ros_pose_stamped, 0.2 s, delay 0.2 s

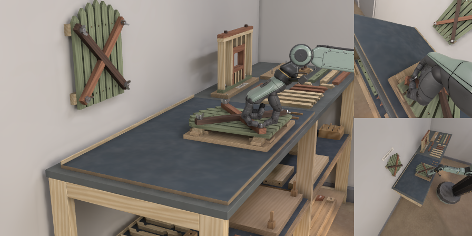R 592 -44 76, 0 0 -100, 100 6 0, 6, tips 21 38 129, 24 74 131, 8 53 90, -14 48 80. Base. Camera 726 1496 580, 9 -95 -29, -100 -8 -2
pose: {position: {x: 0.5923, y: -0.0444, z: 0.0759}, orientation: {x: -0.687, y: -0.727, z: 0.001, w: 0.002}}
gripper: {position: 0.0064}
thumb: {thumb_x: 0.0211, thumb_y: 0.0381, thumb_z: 0.1287}
index: {index_x: 0.0241, index_y: 0.0745, index_z: 0.1305}
middle: {middle_x: 0.0082, middle_y: 0.0526, middle_z: 0.0898}
ring: {ring_x: -0.0135, ring_y: 0.0484, ring_z: 0.0801}
base: {forward: 0.0000, left: 0.0000, turn_left: 0.000}

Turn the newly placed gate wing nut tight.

pose: {position: {x: 0.5910, y: -0.0443, z: 0.0765}, orientation: {x: -0.828, y: -0.561, z: 0.003, w: 0.001}}
gripper: {position: 0.0033}
thumb: {thumb_x: 0.0262, thumb_y: 0.0410, thumb_z: 0.1278}
index: {index_x: 0.0230, index_y: 0.0726, index_z: 0.1297}
middle: {middle_x: 0.0081, middle_y: 0.0527, middle_z: 0.0901}
ring: {ring_x: -0.0135, ring_y: 0.0484, ring_z: 0.0803}
